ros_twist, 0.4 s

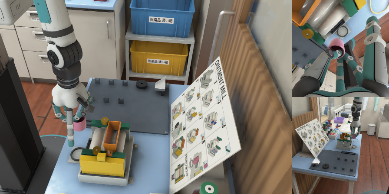R 357 -252 151, -7 1 -100, -99 7 7, 1, tips 0 -6 146, 96 -31 142, 6 8 147, -6 8 147, -89 -29 145. Base. Camera 617 -831 776, -4 75 -66, 100 8 4

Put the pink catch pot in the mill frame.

twist: {linear: {x: -0.032, y: -0.054, z: -0.192}, angular: {x: -0.01, y: 0.00, z: -0.10}}
gripper: {position: 0.000}
thumb: {thumb_x: 0.000, thumb_y: 0.000, thumb_z: 0.000}
index: {index_x: 0.000, index_y: 0.000, index_z: 0.000}
middle: {middle_x: 0.000, middle_y: 0.003, middle_z: 0.002}
ring: {ring_x: 0.000, ring_y: 0.000, ring_z: 0.000}
little: {little_x: 0.000, little_y: 0.000, little_z: 0.000}
cmd_vel: {linear: {x: 0.000, y: 0.000}, angular: {z: 0.000}}
